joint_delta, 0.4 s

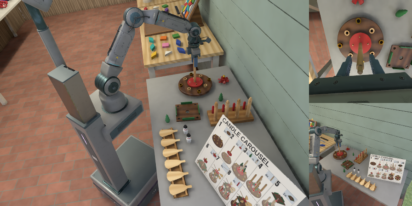R joints 9 36 -29 88 19 60 1, 551 -264 195, 0 0 -100, -68 -73 0, 45. Torso joints 484. Base. Camera -507 -926 1027, 51 53 -67, 62 -78 -14

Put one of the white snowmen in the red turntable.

R526396520687476354336500 B500500500
